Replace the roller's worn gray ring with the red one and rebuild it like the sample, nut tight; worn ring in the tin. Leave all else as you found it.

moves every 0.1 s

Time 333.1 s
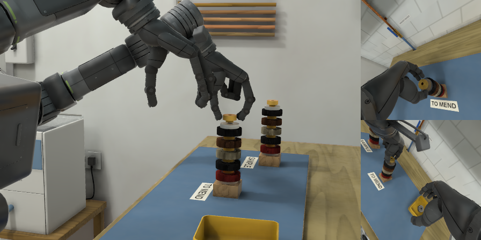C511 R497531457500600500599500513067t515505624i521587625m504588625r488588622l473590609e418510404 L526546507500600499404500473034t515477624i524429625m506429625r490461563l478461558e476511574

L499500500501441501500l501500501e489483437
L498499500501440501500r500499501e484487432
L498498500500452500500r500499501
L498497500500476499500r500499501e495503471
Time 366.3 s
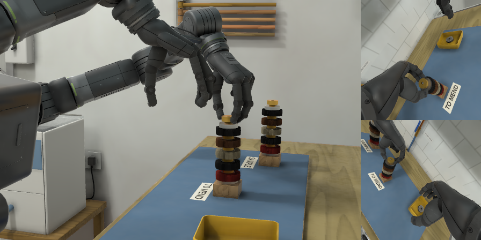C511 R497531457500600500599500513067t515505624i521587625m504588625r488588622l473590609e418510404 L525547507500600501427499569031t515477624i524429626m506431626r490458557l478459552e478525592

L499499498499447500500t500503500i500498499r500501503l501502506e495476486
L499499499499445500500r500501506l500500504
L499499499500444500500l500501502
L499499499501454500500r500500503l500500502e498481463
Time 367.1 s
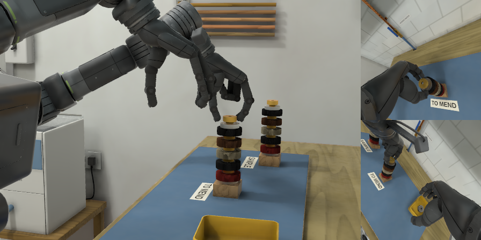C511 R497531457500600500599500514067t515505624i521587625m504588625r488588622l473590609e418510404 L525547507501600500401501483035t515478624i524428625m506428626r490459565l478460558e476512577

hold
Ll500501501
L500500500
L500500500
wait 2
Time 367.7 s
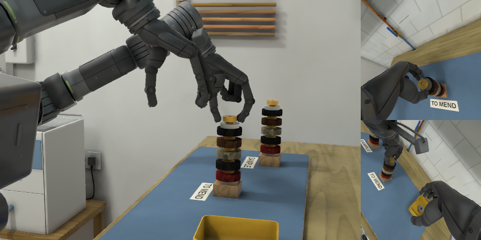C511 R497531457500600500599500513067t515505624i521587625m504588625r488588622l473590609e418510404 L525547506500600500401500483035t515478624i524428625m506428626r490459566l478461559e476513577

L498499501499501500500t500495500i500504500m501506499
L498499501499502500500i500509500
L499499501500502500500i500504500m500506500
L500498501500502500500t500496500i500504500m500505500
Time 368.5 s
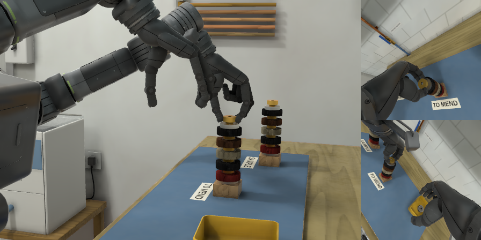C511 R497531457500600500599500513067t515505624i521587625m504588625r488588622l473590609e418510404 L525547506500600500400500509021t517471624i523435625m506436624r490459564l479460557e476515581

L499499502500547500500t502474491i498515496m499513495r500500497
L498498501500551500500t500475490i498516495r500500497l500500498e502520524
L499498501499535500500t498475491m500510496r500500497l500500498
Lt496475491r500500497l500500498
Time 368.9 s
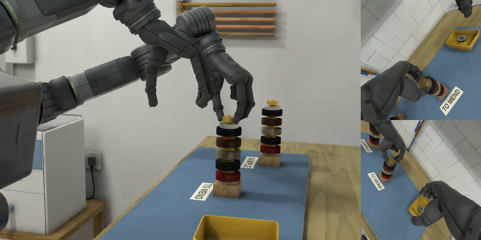C511 R497531457500600500599500514067t515505624i521587625m504588625r488588622l473590609e418510404 L525547507500600499421500561019t520470624i523434626m505439624r490459560l479460555e477522591

L498498499500503500500
Lt495475490i499517494m501508496r500499497l500499498
hold
L498498500500502499500t495472489i499519494m500510496l500499498
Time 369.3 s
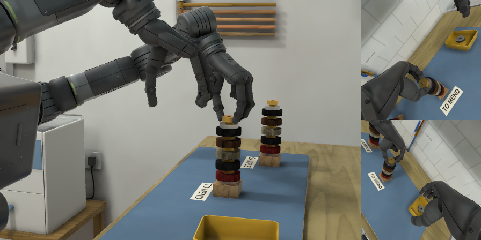C511 R497531457500600500599500514067t515505624i521587625m504588625r488588622l473590609e418510404 L525547507500600500422500562019t519471624i523434625m506438624r490459557l478459552e477523592

L498498500500516500500t496466485i498521492m499513494r500499499
L498498500500530500500t497466484i497522492r500499499l500499499
L498499500500525500500
Lr499499499
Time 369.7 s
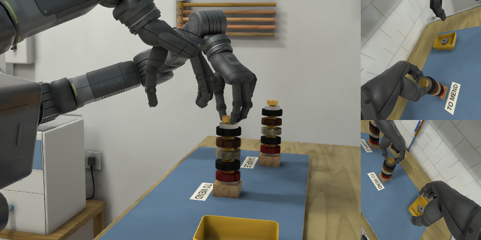C511 R497531457500600500599500513067t515505624i521587625m504588625r488588622l473590609e418510404 L525547507500600500444500583018t518470624i523433626m505439624r490458556l478458551e479527592

L498498500
Lt497467485i498524491m501513494
Lt497473489i499519494m501511495
Lt498489497i500507498m500504498
Lt500501500i500499500m499500500
Li499499500m499499500
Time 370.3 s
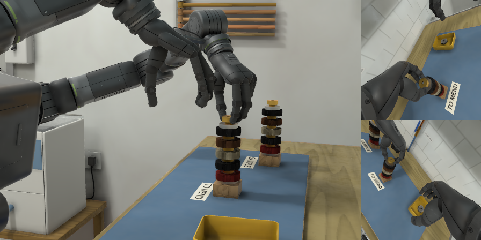C511 R497531457500600500599500513067t515505624i521587625m504588625r488588622l473590609e418510404 L525547507500600500444500583021t518471624i523432626m505438625r489457556l478458551e479527592

Lt500501500i499498500m500498500
Lt499501500i500498500m500498500
Lt499505500i500496500m500494500r500501501l500500501
Lt498511500i501491500m501487500r500502504l501502503
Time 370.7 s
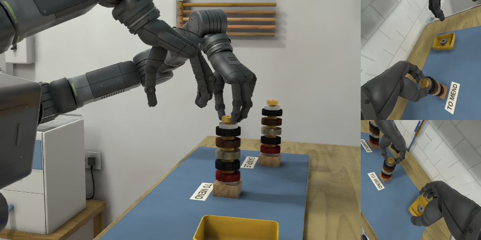C511 R497531457500600500599500513067t515505624i521587625m504588625r488588622l473590609e418510404 L525547507500600500444500583027t518474624i522429626m505434625r489458556l478458551e479527592

Lt498515500i501487499m501483500r500501503l501503504
Lt498511500i501492499m501488500r500501507l500501504
Ll500500503
Ll500500503
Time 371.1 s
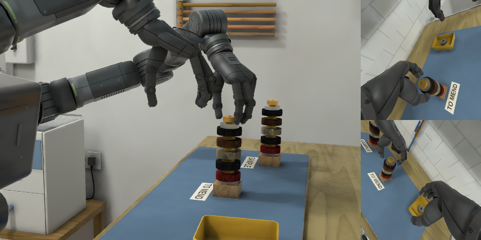C511 R497531457500600500599500513067t515505624i521587625m504588625r488588622l473590609e418510404 L525547507500600500444500583054t515487624i524418625m506418625r490460563l478460556e479527592

Lr500500502
Lr500500502l501500502
L499498500m501500500
L499497500l501500501
L498494500
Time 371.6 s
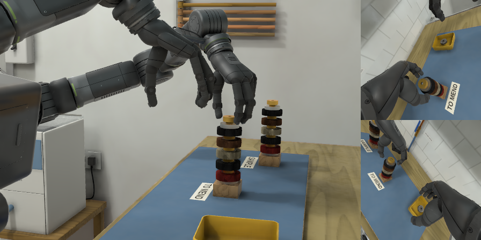C511 R497531457500600500599500513067t515505624i521587625m504588625r488588622l473590609e418510404 L525547507500600500444500583055t515488624i524418625m506418625r490460566l479460559e479527591

L498484501l500501501
L498472503
L494466515e493483503
L490466529
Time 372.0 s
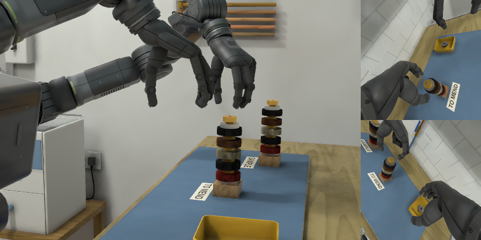C511 R497531457500600500599500514067t515505624i521587625m504588625r488588622l473590609e418510404 L524537509500600500444500583055t515488624i524418625m507418625r490460566l478461560e477522591

L487476542
L485489549
L485495547
L487495541
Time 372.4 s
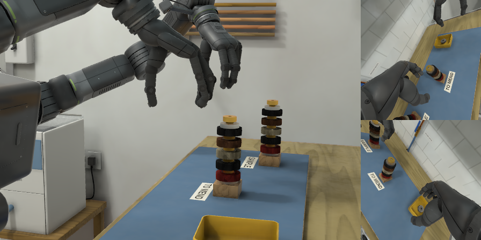C511 R497531457500600500599500514067t515505624i521587625m504588625r488588622l473590609e418510404 L519530529500600500444500583055t515488624i524418625m507418625r490460566l478461560e471523605

L491496525
L495498509
hold
hold
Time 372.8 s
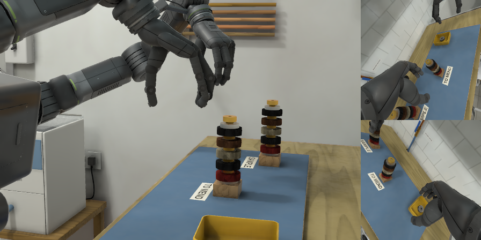C511 R497531457500600500599500513067t515505624i521587625m504588625r488588622l473590609e418510404 L516530536500600500444500583055t515488624i524418625m507418625r490460566l478461560e469524610

hold
hold
hold
hold
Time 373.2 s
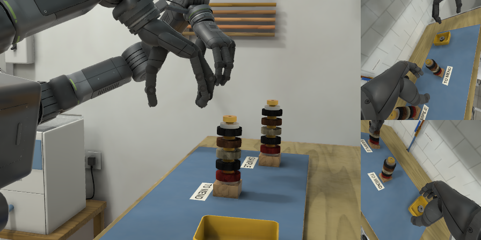C511 R497531457500600500599500514067t515505624i521587625m504588625r488588622l473590609e418510404 L516530536500600500444500583055t515488624i524418625m507418625r490460566l478461560e469524610

hold
hold
hold
hold
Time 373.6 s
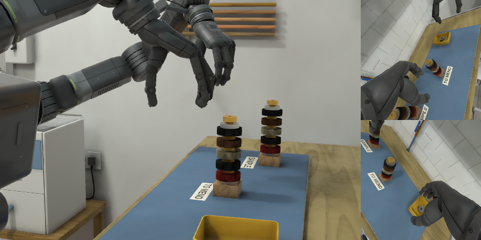C511 R497531457500600500599500514067t515505624i521587625m504588625r488588622l473590609e418510404 L516530536500600500444500583055t515488624i524418625m507418625r490460566l478461560e469524610

done
